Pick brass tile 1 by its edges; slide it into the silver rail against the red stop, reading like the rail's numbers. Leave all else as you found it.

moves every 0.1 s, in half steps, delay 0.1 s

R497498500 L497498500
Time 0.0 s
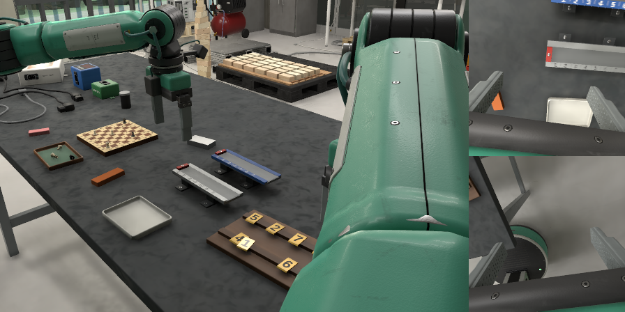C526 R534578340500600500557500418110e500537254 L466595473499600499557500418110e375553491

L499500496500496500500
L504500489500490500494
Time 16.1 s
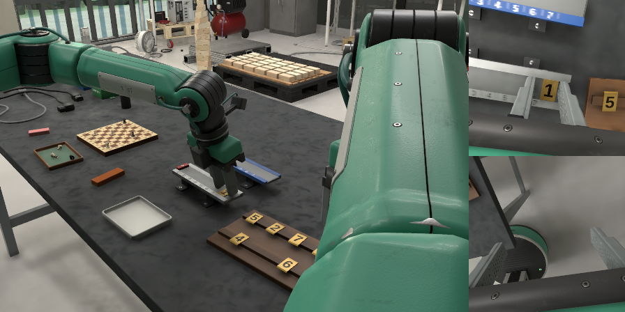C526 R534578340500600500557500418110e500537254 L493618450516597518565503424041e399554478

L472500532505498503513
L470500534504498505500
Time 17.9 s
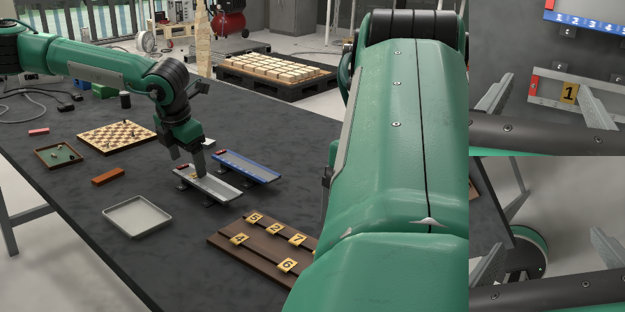C526 R534578340500600500557500418110e500537254 L472617474511596524566511426083e378551490

L479502525
L480502523
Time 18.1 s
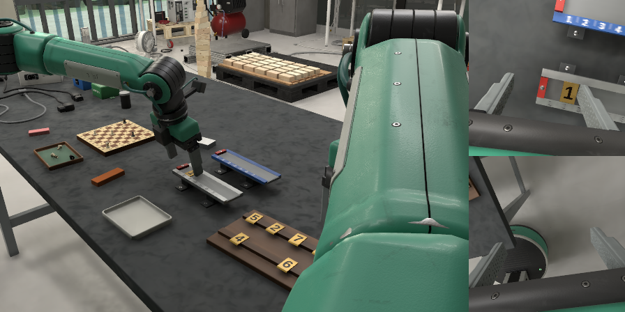C526 R534578340500600500557500418110e500537254 L470617476511596524566511426083e376551491

L482502519
L484502518
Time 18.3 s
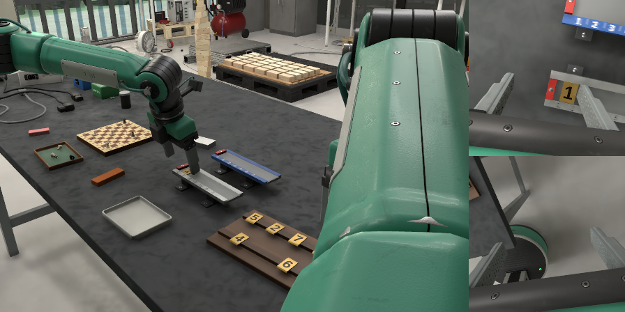C526 R534578340500600500557500418110e500537254 L469617478511596524566511426083e374551492

L487502516
L490502510
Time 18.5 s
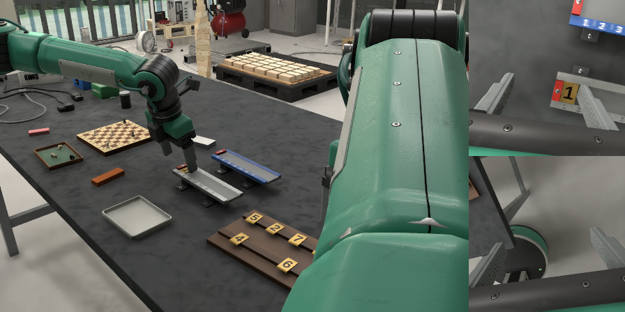C526 R534578340500600500557500418110e500537254 L468617479511597524566511426084e373551492

hold
hold
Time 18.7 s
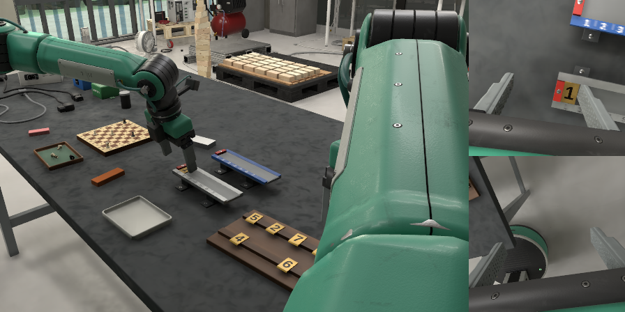C526 R534578340500600500557500418110e500537254 L468617479511597524566510426084e372552493

R496496501 L493502508
L495502507
L498500501
L502496496502500503509
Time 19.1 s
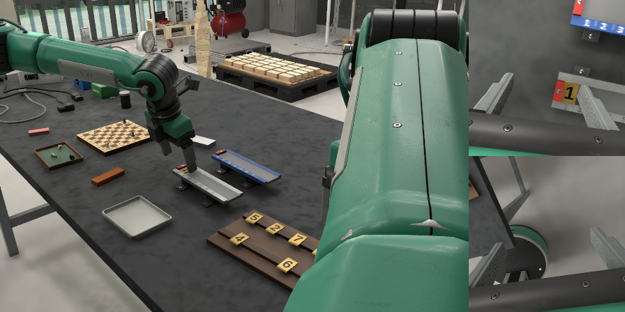C526 R534578340500600500557500418110e500537254 L468617479511597524566510426083e373552492

L505482493
R498498501 L506466488503500500511
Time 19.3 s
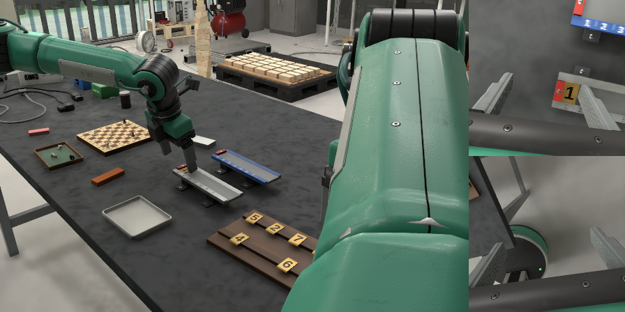C526 R534578340500600500557500418110e500537254 L468617479510597524566511426093e374551492

L493448475
L477442462500500500505
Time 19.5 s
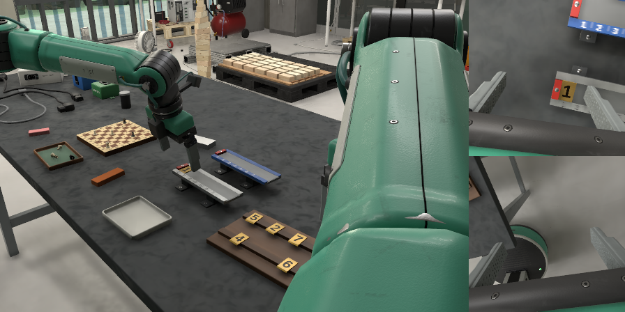C526 R534578340500600500557500418110e500537254 L469612478510596525566512426104e374548492

L468448459
L469460464
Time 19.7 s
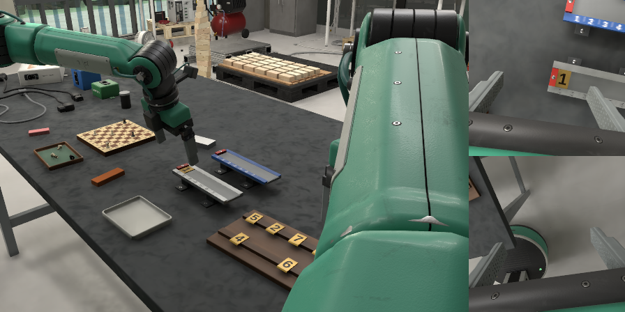C526 R534578340500600500557500418110e500537254 L466606473510596525566512426109e372546492

L476474473
L484486482
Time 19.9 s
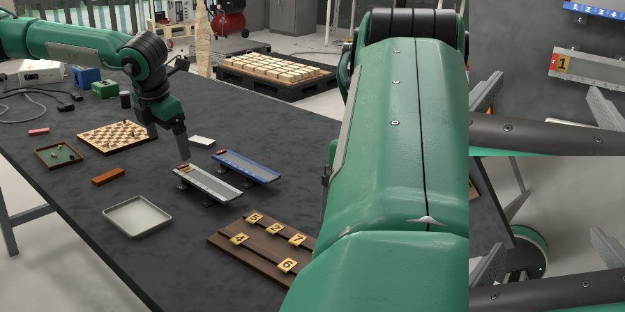C526 R534578340500600500557500418110e500537254 L463602469510596525566512426109e371544493

L493492491
R497498500
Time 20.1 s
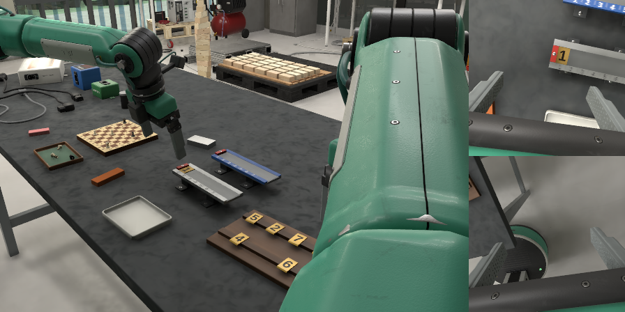C526 R534578340500600500557500418110e500537254 L462601468510596525566512426109e371544493

hold
hold
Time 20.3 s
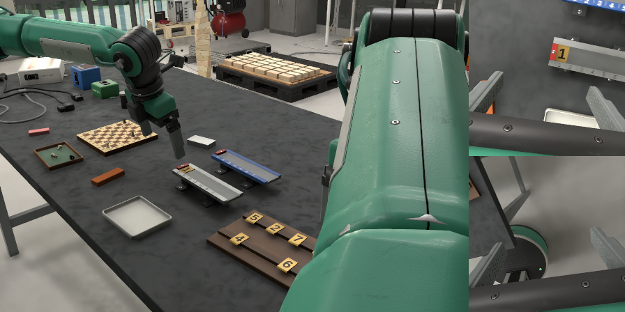C526 R534578340500600500557500418110e500537254 L462601468510596525566512426109e371544493

hold
hold
